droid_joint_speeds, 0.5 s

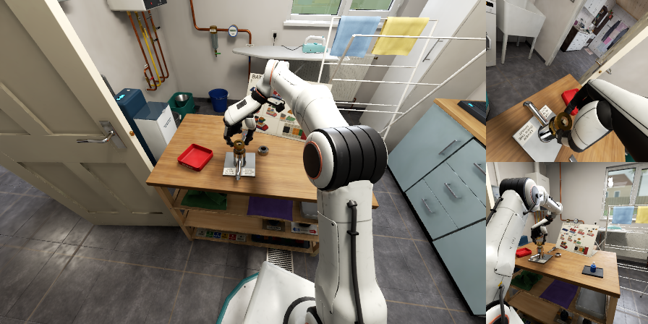R joints -31 35 64 6 102 -130, 523 431 148, -1 0 -100, -56 83 1, 24, tips 21 35 177, 21 98 178, 9 62 90, -14 59 81, -31 59 73. Torso joints 432. Base. Camera 14 190 647, 61 27 -74, 40 -92 0

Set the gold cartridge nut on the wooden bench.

[0.00, 0.00, -0.12, -0.08, 0.13, 0.02, 0.93, 0.000, 0.000, 0.000, 0.000, 0.000, 0.000, 0.000, 0.003, -0.002, 0.001, 0.002, -0.002, -0.001, 0.002, -0.002, 0.000, 0.000, 0.000, 0.000]
